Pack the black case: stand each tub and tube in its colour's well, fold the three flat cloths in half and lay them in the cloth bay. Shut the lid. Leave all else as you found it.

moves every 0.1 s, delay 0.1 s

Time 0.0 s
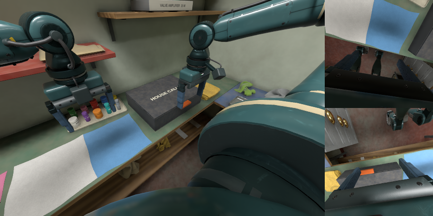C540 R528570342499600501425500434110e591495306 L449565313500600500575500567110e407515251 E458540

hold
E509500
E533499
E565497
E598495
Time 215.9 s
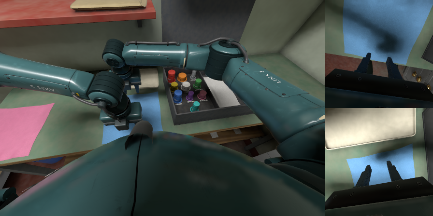C554 R465605345498598521599500512045e540550320 L470605300499600508599500512045e398532294 E492555

R500521499 L500522499
R500517500 L500518500
R500514500 L500513500e503504502
R500509500 L500509500
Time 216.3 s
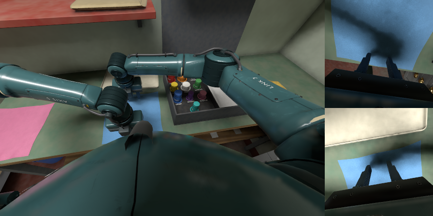C554 R465613344498598521599499511045e540554319 L470614299500600507599500512045e399536295 E492555

R500506499 L500506500
R500503500 L500503500
R500504500 L500503500
hold
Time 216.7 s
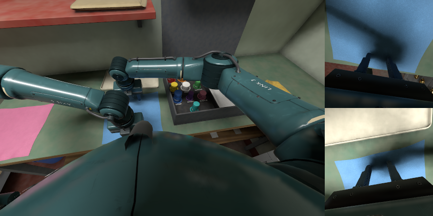C554 R465615345498598521599500511045e540554319 L470616300499600507599500512045e399537295 E492555

hold
hold
R501504500500500500492 L500503500500500500490
L500503500500500500490
L500503500500500500496
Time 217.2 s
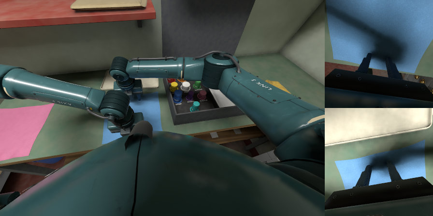C554 R465615345497598521599501511045e540555319 L470616300499600508599500512036e400537295 E492555

L499503500500500500503
hold
hold
R500504500499500499492 L499503500499500500490
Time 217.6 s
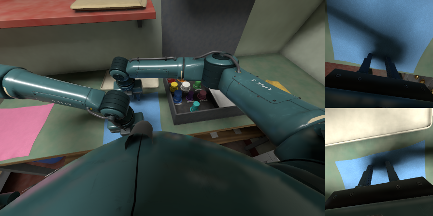C554 R465615345497598521599500511037e540555319 L470616300499600508599500511038e400537295 E492555

L499503500499500500490
L499503500500500500490
L500503500500500500503
hold
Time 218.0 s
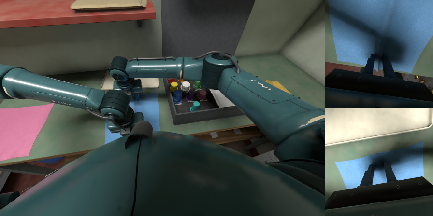C554 R465615345497598521599500511030e539555319 L470616300499600507599500512024e400537295 E492555

hold
R501503500500500499493 L498503499500500500490
L498503499500500500490
L499503500500500500495
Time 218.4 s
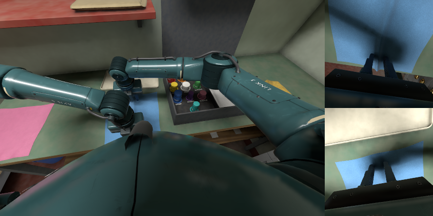C554 R465615344498598521599500511023e539555319 L470616300499600508599500512022e400537295 E492555

L500503500500500500503
R502504500500500500493 L500503500499500500493
L500503500499500500490
hold
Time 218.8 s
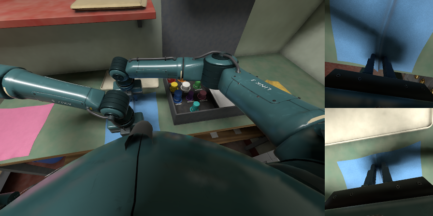C554 R465615344497598521599501511017e540555319 L470616300499600507599500512015e400537295 E492555

L499502500500500500503
R502503501499500499493 L499502500500500500494
L500503500500500500491
L500503500500500500491
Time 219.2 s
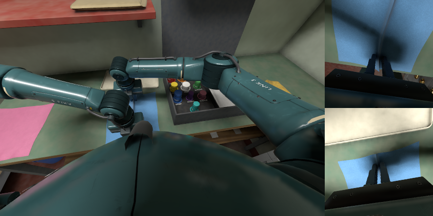C554 R465615345497598520599500512010e540555319 L470616300499600507599500512010e400537295 E492555

hold
R501503500500501500495 L499503500500500500495
R501503500500501500495
R501503500500500499500
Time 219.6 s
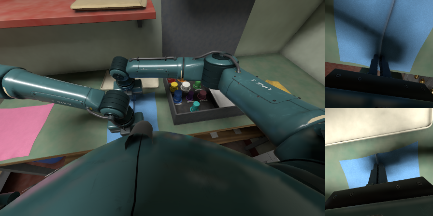C554 R465615344497598521599500511002e540555319 L470616300499600507599500512002e400537295 E492555

hold
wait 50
R501502500500500500500 L500501500
R501500500 L500499499
R501496500 L500495499
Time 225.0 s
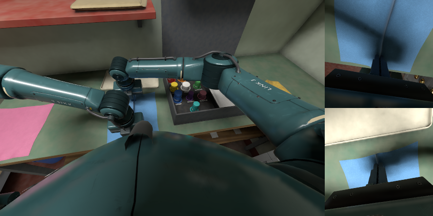C554 R465615344497598521599500511002e540555319 L470616300499600507599500512002e400537295 E492555

R501491500501500500500 L500490500
R500488500 L500487500501500500500
R500487500501500500500 L500486500
R500486500501500500500 L499486500
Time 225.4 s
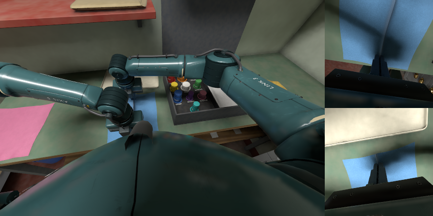C554 R465611344497598522599500511002e541552320 L470612299499600508599500512002e399534294 E492555

R500486499501500500500 L499485500
R500487499502500500500 L500485500501500500500
R500486498502500500500e501489502 L501485499
R501484497502500500500 L501484497502501501500
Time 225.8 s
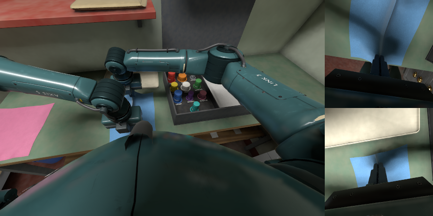C554 R465605344497597524599500511002e541548320 L470605299499600509599500512002e398530293 E492555

R502484496503501500500 L501483496502501501500
R503483496504501501500 L502483495503500500500
R503482496505500501500 L502483495503500500500
R503482495505500500500 L503483494502500500500
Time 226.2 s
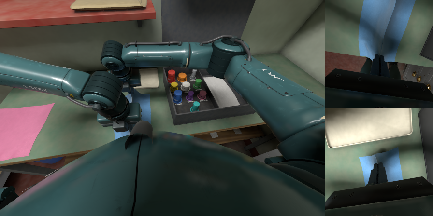C554 R466598342497596529599500511002e543544321 L471597297499599513599500511002e398525293 E492555

R503482493504500500500 L504483493502500501500
R505482492503501500500 L504482492501501501500
R507482492503501500500 L505482492
R508483492503501500500 L505482491500501500500
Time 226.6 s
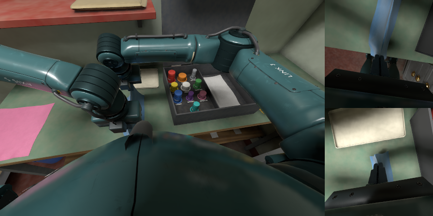C554 R468589339497594535600500510002e545540322 L472589294498599515599500510002e400520293 E492555

R507482492503501500500 L506482490e506486500
R507481492503501500500 L506482491500501500500e506485499
R508481493502502500500 L506482493499502500500e505486498
R507481496 L505481496
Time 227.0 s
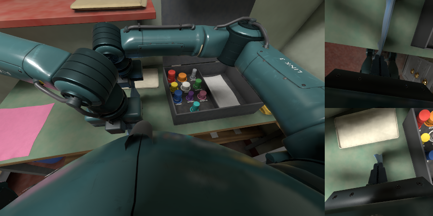C554 R471581335497592539600500508002e548536322 L475581290499599515600500509002e403514293 E492555

R506480499500501500500 L505479498500501500500
R506478500500501500500 L504478499500501500500
R506478501500501500500 L504478501500501500500
R506478502500501500500e504484499 L504478502500501500500
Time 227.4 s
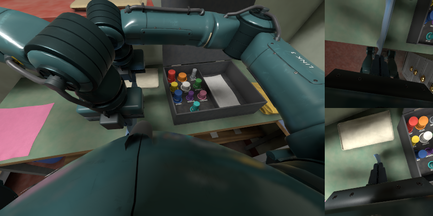C554 R474571334498592540600500506002e550531322 L477571289499599515600500507002e404509291 E492555

R505479503e504479498 L504479502500501500500
R505480502500501500500e504477497 L503481501500501500500
R504483502499502500500e502482497 L503483501500501500500
R503488502 L502488501
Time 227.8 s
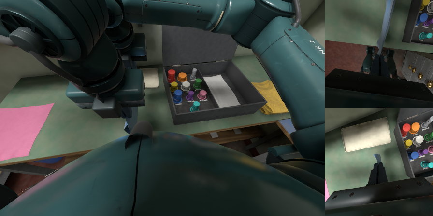C554 R476562335498592539600500505002e552522321 L478562290499599515600500505002e404505290 E492555

R502493501 L501493501
R501497501
hold
R500500500 L500500499
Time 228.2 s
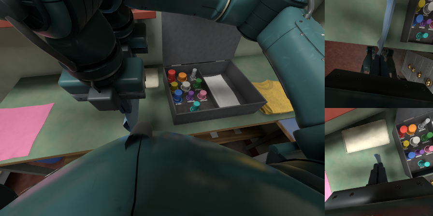C554 R477559335498592539600500504002e552521321 L479559290499599515600500505002e405504289 E492555

hold
hold
L500500500
hold
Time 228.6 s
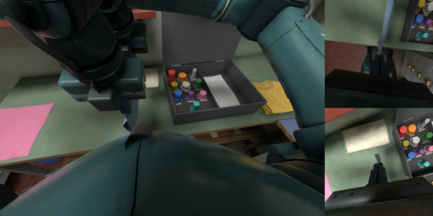C554 R477559335498592539600500504002e552521321 L479559290499599515600500505002e405504289 E492555

hold
hold
hold
hold
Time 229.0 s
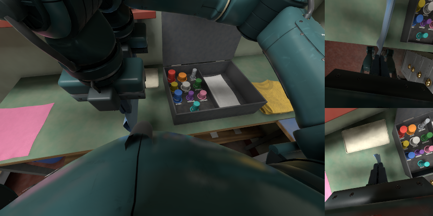C554 R477559335498592539600500504002e552521321 L479559290499599515600500505002e405504289 E492555

hold
hold
B500498500
B500494500
B500488500
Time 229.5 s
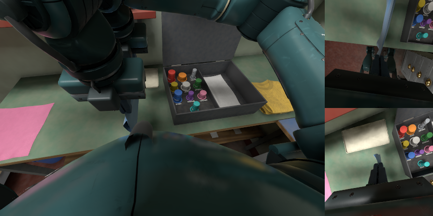C554 R477559335499592539600500504002e553521321 L479559290499599515600500505002e405504290 E492555

B501483500
B501479500
B501476500
B501472499
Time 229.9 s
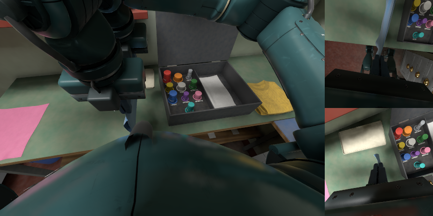C555 R477559335498592539600500504002e553521321 L479559290499599515600500505002e406504290 E492555

B501469499
B501466500
B501465500
B501464500
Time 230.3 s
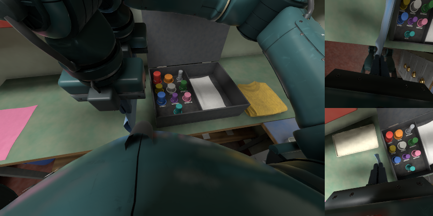C554 R477559335498592539600500504002e554521321 L479559290499599515600500505002e407504290 E492555

B501464500
B501464499
B501465499
B501467500
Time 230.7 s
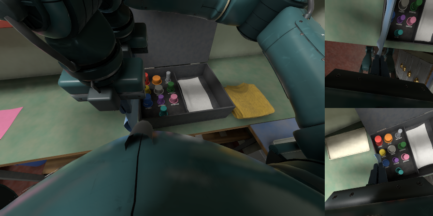C554 R477559335498592539600500504002e554521321 L479559290499599515600500505002e407504290 E492555

B501470500
B500474500
B500477500
B501481500
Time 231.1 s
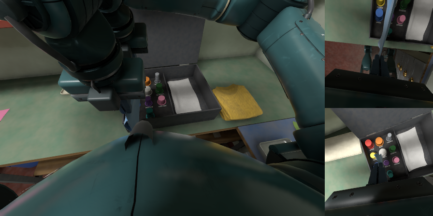C555 R477559335498592539600500504002e553521321 L479559290499599515600500505002e406504290 E492555

B501485500
B500491500
B500496500
hold
